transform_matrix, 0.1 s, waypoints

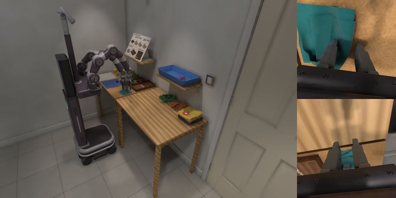R 423 -198 123, 1 10 -99, -100 1 -1, 27. L 459 5 16, -1 -7 -100, 6 100 -7, 39. Base. Camera -309 -1673 951, 48 72 -50, 83 -55 2
right matrix: -0.010 -1.000 0.010 0.423 -0.995 0.011 0.102 -0.198 -0.102 -0.009 -0.995 0.123; gripper: 0.027
left matrix: -0.998 0.059 -0.007 0.459 0.059 0.996 -0.068 0.005 0.003 -0.068 -0.998 0.016; gripper: 0.039
base: 0.000 0.000 0.000

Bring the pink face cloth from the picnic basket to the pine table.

right matrix: -0.009 -1.000 0.008 0.423 -0.995 0.010 0.099 -0.198 -0.099 -0.007 -0.995 0.123
left matrix: -0.998 0.058 -0.010 0.459 0.058 0.996 -0.064 0.005 0.006 -0.064 -0.998 0.013
